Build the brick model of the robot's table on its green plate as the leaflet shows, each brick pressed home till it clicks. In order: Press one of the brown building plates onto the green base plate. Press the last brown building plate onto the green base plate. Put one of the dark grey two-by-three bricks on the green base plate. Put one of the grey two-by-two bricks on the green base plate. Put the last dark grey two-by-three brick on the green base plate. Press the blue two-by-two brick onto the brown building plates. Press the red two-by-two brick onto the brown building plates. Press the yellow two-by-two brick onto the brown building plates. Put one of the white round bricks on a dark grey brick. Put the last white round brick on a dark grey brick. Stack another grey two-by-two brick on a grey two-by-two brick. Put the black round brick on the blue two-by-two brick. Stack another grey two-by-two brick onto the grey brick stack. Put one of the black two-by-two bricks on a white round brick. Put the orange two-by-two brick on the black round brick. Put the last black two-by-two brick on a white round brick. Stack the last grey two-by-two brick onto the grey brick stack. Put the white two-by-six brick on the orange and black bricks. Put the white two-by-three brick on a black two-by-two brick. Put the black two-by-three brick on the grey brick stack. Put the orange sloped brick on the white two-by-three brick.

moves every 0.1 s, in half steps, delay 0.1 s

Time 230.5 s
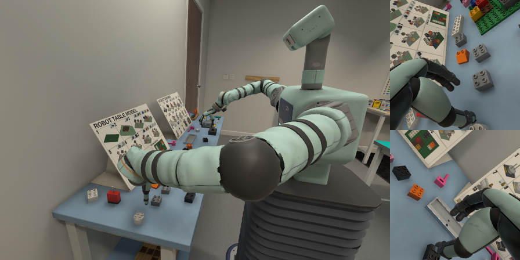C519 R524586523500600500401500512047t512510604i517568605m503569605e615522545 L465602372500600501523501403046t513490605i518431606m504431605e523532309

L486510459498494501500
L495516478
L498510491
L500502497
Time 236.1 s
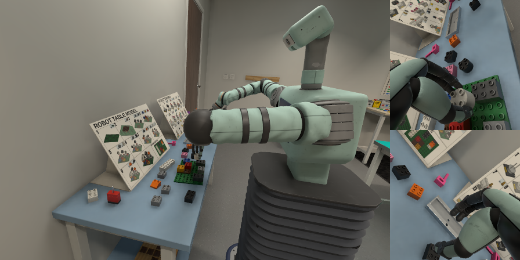C519 R524586523500600500401500512047t512510604i517568605m503569605e615522545 L511601451500600500538500408027t513482605i518443606m503442605e508534357

L513518515t500496499i499503499
L505512503t500497499
Lt500497500
Lt500495499i500503499
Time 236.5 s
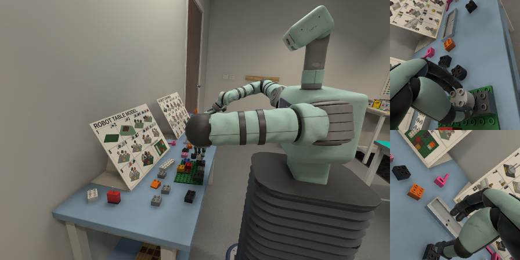C519 R524586523500600500401500512047t512510604i517568605m503569605e615522545 L513604455500600500539500408027t513482604i517443605m503442605e509538363

Lt501493499i500505499m500502500
Li500504499
L500500500500498500500
L500504500t500494499
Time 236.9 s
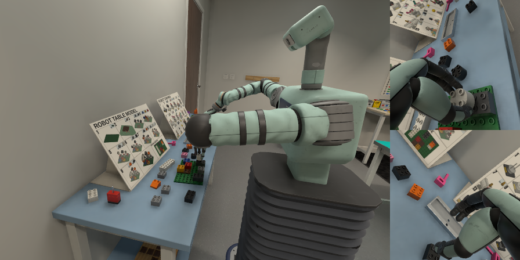C519 R524586523500600500401500512047t512510604i517568605m503569605e615522545 L513604455500600500539500408026t513482604i518443605m503442605e509538363

L499506498t500495499
L500506497t500496500i500503500m501501500
L505506496
L505506496e500502500
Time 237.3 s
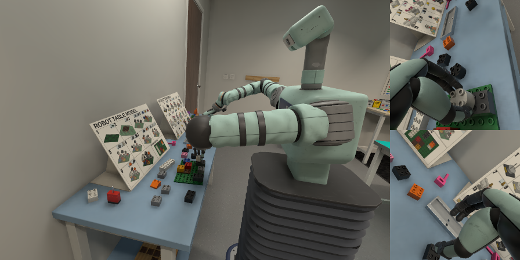C519 R524586523500600500401500512047t512510604i517568605m503569605e615522545 L513606455500600500539500408027t513482605i518443606m503442605e509539363

L504502499t500497499e500500503
L501500502i500502499e500500506
L498500501
L496498498t500497500
